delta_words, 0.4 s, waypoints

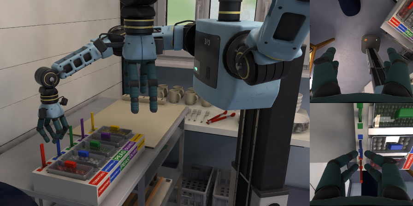R -358 460 979, 2 100 -2, 95 -2 -32, 13, tips 19 -15 131, 19 14 131, -19 15 131, -19 -14 131. L -31 191 616, 0 100 0, -20 0 98, 112, tips 19 66 131, 19 -66 131, -19 -66 131, -19 66 131. Base. Camera 619, 0 32 95, 100 -1 0

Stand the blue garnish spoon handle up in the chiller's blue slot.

R right 29 up 83 near 9 tipaway 0 open 1t500501500i500501500m500500500r500500500 L right 0 tipaway 0 B500500500
